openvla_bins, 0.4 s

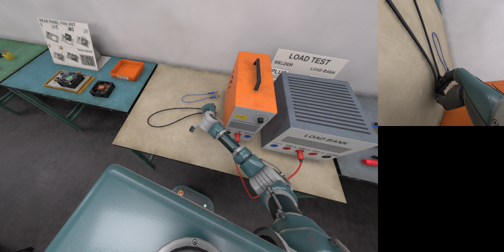R 137 -73 799, 47 14 87, -33 -89 32, 16, tips 14 37 123, 23 69 125, 7 68 125, -10 40 61, -21 40 55. Base. Head 24 60. Camera 671, 0 -50 -87

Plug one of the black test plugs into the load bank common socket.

124 113 83 127 127 128 1 128 128 128 128 128 128 128 128 128 128 129 126 128 128 126 128 128 128 128 128
